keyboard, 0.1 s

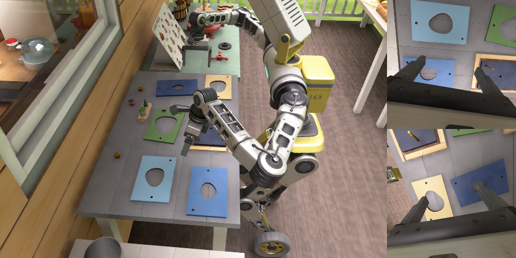R 3 782 1331, -2 98 -20, -99 0 12, 110. L -29 781 797, -27 96 7, 24 0 97, 110. Base. Camera 956, -1 67 74, 100 2 0

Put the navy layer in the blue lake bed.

B 0 0 1.9
